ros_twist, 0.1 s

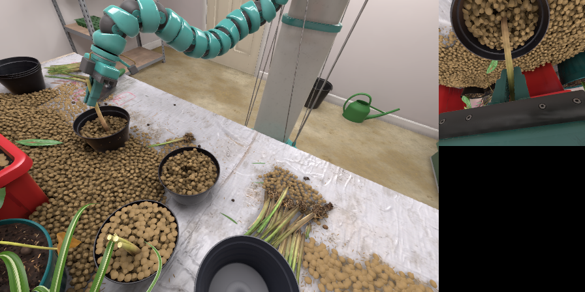R 738 -604 179, 53 -24 -81, 41 91 0, 9. Camera 1115 -118 546, -68 -15 -72, -30 95 9

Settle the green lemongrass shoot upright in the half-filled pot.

twist: {linear: {x: 0.000, y: 0.000, z: 0.000}, angular: {x: 0.00, y: 0.00, z: 0.00}}
gripper: {position: 0.009}
